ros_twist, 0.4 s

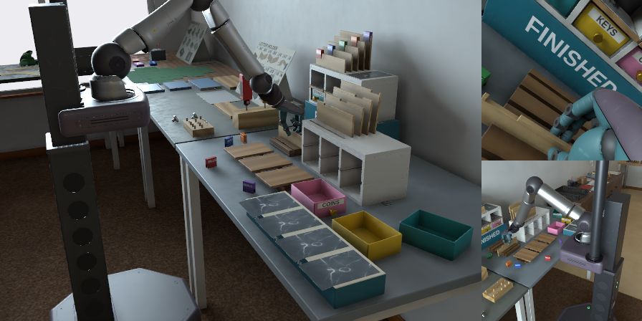R 679 29 65, 7 0 -100, 100 0 7, 8, tips 15 34 124, 24 57 125, 6 58 125, -10 40 66, -21 39 59. Base. Camera -107 -1519 630, 33 87 -36, 93 -36 -3

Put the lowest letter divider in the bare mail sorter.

twist: {linear: {x: 0.000, y: 0.000, z: 0.000}, angular: {x: 0.00, y: 0.00, z: 0.00}}
gripper: {position: 0.001}
thumb: {thumb_x: 0.000, thumb_y: -0.003, thumb_z: 0.000}
index: {index_x: 0.002, index_y: 0.000, index_z: -0.002}
middle: {middle_x: 0.000, middle_y: -0.011, middle_z: 0.000}
ring: {ring_x: 0.000, ring_y: 0.000, ring_z: 0.000}
little: {little_x: 0.000, little_y: 0.000, little_z: 0.000}
cmd_vel: {linear: {x: 0.000, y: 0.000}, angular: {z: 0.000}}
